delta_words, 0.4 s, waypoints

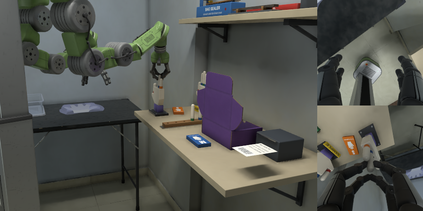R 10 226 1572, 1 92 40, -100 -1 6, 8, tips 19 -11 145, 18 13 145, -18 3 146, -18 -5 145. L -356 284 1697, 9 99 5, 96 -7 -27, 126, tips 18 74 147, 18 -74 147, -18 -74 147, -18 74 147. Base. Camera 430, 0 24 97, 100 -1 0

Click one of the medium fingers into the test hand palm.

R left 1 up 5 tipaway 0 close 8t500533478i500454466m500455459r500544462 L left 1 up 1 near 1 tipaway 0 B500500500
